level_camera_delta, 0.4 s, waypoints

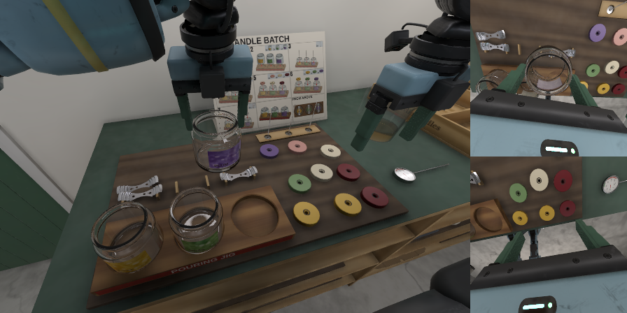R 263 209 278, -1 100 0, 96 1 27, 98. L -36 194 308, -2 99 14, 99 0 11, 82. Base. Head -16 42. Camera 404, 0 68 74, 100 0 0

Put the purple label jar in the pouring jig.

R499500500501499500500 L556507437500511500486 B500500500 E501500
